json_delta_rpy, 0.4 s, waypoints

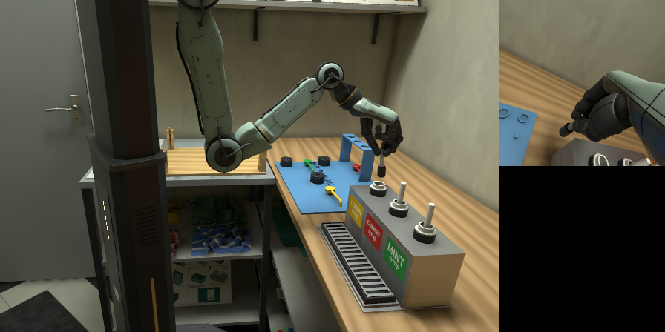R 525 -242 225, 16 -14 -98, 70 -68 21, 0, tips 20 47 148, 31 63 150, 8 68 149, -13 50 68. Base. Camera -309 -800 533, 53 77 -37, 83 -56 3

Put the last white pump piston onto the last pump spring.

{"arm": {"position": {"x": -76.0, "y": -41.4, "z": 40.0}, "rotation": {"roll": -3.0, "pitch": -2.5, "yaw": -0.1}, "thumb": {"thumb_x": 0.2, "thumb_y": 8.8, "thumb_z": -2.8}, "index": {"index_x": -1.0, "index_y": -3.8, "index_z": -1.3}, "middle": {"middle_x": 0.5, "middle_y": -5.2, "middle_z": -1.6}, "ring": {"ring_x": 0.0, "ring_y": 2.0, "ring_z": -1.0}}, "base": {"forward": 0.2, "left": 0.0, "turn_left": 0.0}}
